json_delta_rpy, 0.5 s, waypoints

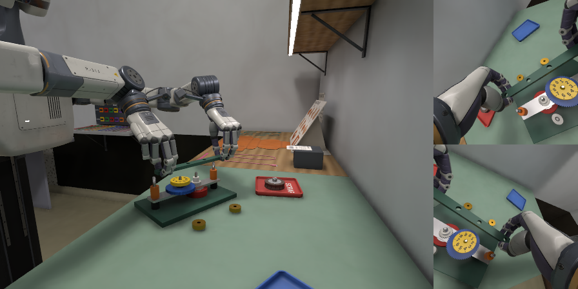R 545 -94 950, 3 5 -100, 84 -54 0, 15, tips 15 31 125, 24 62 125, 6 61 126, -10 41 57, -21 40 52. L 657 63 951, -2 -4 -100, -78 62 -1, 15, tips 15 -32 125, 24 -62 126, 6 -62 125, -10 -40 58, -21 -40 53. Base. Camera 781 -603 1121, -20 96 -20, 98 20 0

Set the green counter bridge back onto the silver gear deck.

{"right": {"position": {"x": -30.3, "y": 22.2, "z": -11.2}, "rotation": {"roll": 0.0, "pitch": 0.4, "yaw": -0.2}, "grip": 0.00, "thumb": {"thumb_x": 1.0, "thumb_y": 16.6, "thumb_z": -4.9}, "index": {"index_x": -1.2, "index_y": -7.8, "index_z": -2.5}, "middle": {"middle_x": -0.4, "middle_y": -8.7, "middle_z": -3.6}, "ring": {"ring_x": -0.9, "ring_y": 1.7, "ring_z": -1.7}, "little": {"little_x": 0.0, "little_y": 1.0, "little_z": -1.0}}, "left": {"position": {"x": -30.2, "y": 21.8, "z": -11.8}, "rotation": {"roll": -0.2, "pitch": 0.6, "yaw": -0.5}, "grip": 0.00, "thumb": {"thumb_x": 1.9, "thumb_y": -16.3, "thumb_z": -5.5}, "index": {"index_x": -2.2, "index_y": 9.0, "index_z": -3.0}, "middle": {"middle_x": -0.4, "middle_y": 6.8, "middle_z": -2.9}, "ring": {"ring_x": -0.1, "ring_y": -0.9, "ring_z": -1.6}, "little": {"little_x": 0.1, "little_y": -0.7, "little_z": -0.8}}}
